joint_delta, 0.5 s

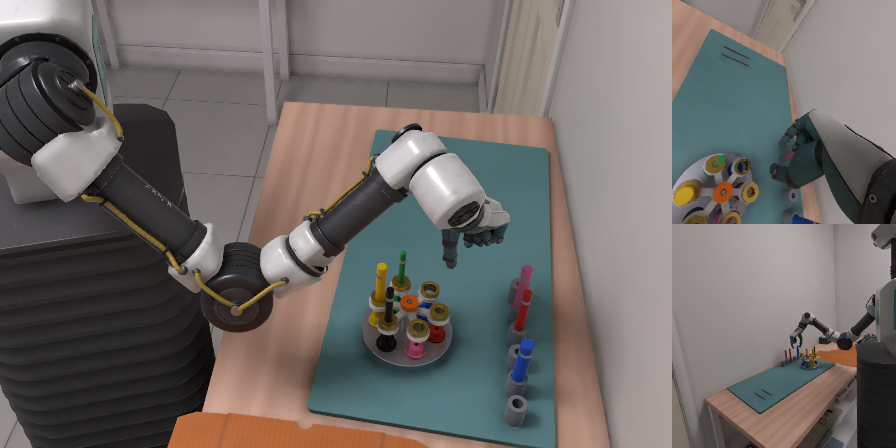R joints 35 17 99 40 -100 -27, 550 -253 171, 0 0 -100, 76 65 0, 22, tips 15 21 124, 15 73 125, 6 43 73, -10 40 64, -22 40 57. Torso joints 364. Base. Camera 191 -969 970, 16 70 -69, 97 -23 0

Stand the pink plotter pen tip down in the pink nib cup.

R684472146452615354501t500499500i500500500m500500501r500500502l500500503
